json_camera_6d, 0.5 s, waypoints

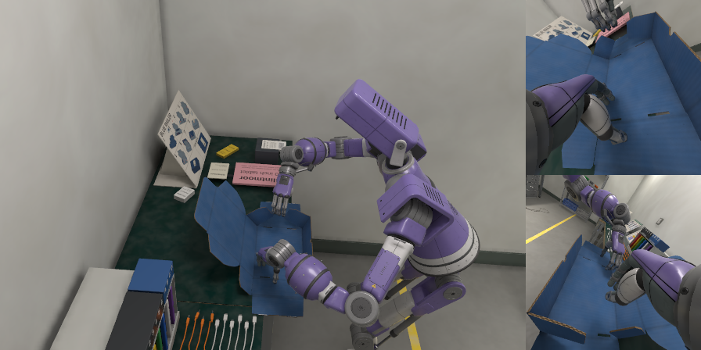R 76 138 1820, -11 93 35, -27 32 -91, 10, tips 15 34 125, 21 60 125, 4 60 125, -12 60 122. L 28 337 1689, -5 80 60, 33 58 -75, 70, tips 15 -5 124, 21 -91 125, 4 -89 126, -12 -89 122. Base. Camera 2065, 4 -81 -58
{"right": {"position": [0.076, 0.138, 1.820], "rotation": [0.957, 0.194, -0.215, -0.268, 0.315, -0.910], "gripper": 0.010, "thumb": [0.015, 0.034, 0.125], "index": [0.021, 0.060, 0.125], "middle": [0.004, 0.060, 0.125], "ring": [-0.012, 0.060, 0.122]}, "left": {"position": [0.028, 0.337, 1.689], "rotation": [0.944, -0.156, 0.292, 0.327, 0.578, -0.748], "gripper": 0.070, "thumb": [0.015, -0.005, 0.124], "index": [0.021, -0.091, 0.125], "middle": [0.004, -0.089, 0.126], "ring": [-0.012, -0.089, 0.122]}, "base": [0.000, 0.000, 0.000]}

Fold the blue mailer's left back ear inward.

{"right": {"position": [0.050, 0.221, 1.828], "rotation": [0.952, 0.214, -0.219, -0.302, 0.538, -0.787], "gripper": 0.011, "thumb": [0.015, 0.034, 0.125], "index": [0.021, 0.060, 0.125], "middle": [0.004, 0.059, 0.125], "ring": [-0.012, 0.060, 0.122]}, "left": {"position": [-0.020, 0.419, 1.586], "rotation": [0.851, -0.278, 0.446, 0.520, 0.563, -0.642], "gripper": 0.070, "thumb": [0.015, -0.005, 0.124], "index": [0.021, -0.089, 0.125], "middle": [0.004, -0.089, 0.125], "ring": [-0.012, -0.089, 0.122]}, "base": [0.000, 0.000, 0.000]}
